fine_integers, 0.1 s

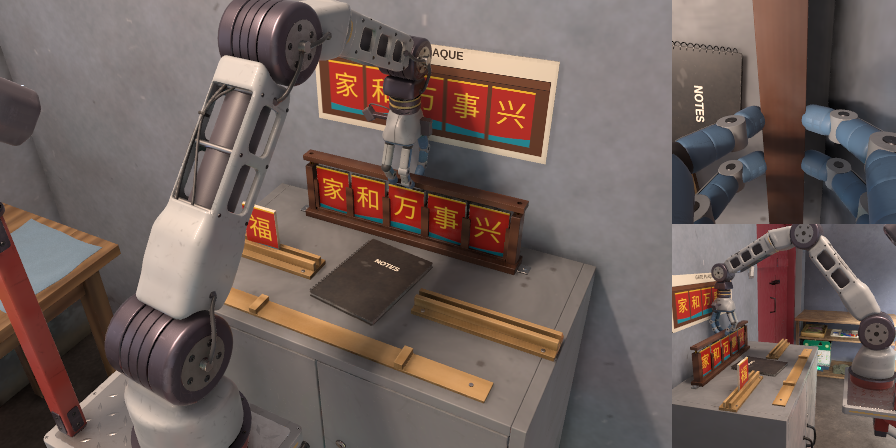R 899 -48 154, 4 0 -100, 100 0 4, 23, tips 19 -19 145, 18 19 145, -18 19 145, -18 -19 145. Base. Camera -154 -545 837, 70 44 -56, 50 -86 -6
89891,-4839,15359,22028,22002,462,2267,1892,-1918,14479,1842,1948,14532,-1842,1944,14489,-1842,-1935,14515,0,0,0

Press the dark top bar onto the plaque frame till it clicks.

89893,-4840,14459,22021,21993,474,796,1852,1598,12384,1842,-2906,11090,-1842,-2837,11116,-1842,2869,11100,-2,0,0
